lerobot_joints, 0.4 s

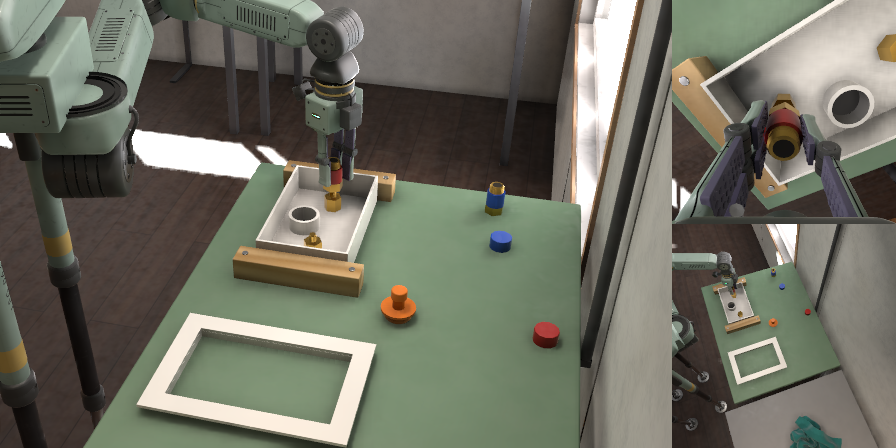R joints -92 110 82 122 69 86 -167, 578 184 82, 0 0 -100, -69 -72 0, 29. Torso joints 613. Base. Camera 555 -1062 827, 2 82 -57, 100 -2 1
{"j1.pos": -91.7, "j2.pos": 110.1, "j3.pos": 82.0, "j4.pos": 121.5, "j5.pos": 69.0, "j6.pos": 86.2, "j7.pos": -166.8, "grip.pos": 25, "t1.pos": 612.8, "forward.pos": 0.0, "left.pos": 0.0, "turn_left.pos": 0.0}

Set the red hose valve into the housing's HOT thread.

{"j1.pos": -91.6, "j2.pos": 109.8, "j3.pos": 83.4, "j4.pos": 122.0, "j5.pos": 69.9, "j6.pos": 85.1, "j7.pos": -168.9, "grip.pos": 0, "t1.pos": 612.9, "forward.pos": -0.2, "left.pos": 0.1, "turn_left.pos": 0.0}
